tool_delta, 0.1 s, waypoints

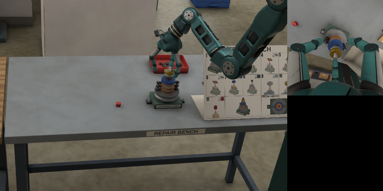R 183 931 1720, 0 100 0, 100 0 9, 82, tips 0 -46 153, 40 23 152, -48 28 152. Base. Camera 1087, 5 53 85, 100 -9 0

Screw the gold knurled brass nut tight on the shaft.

R485511500500500493480t500513499i487493499m506497499 B500500500
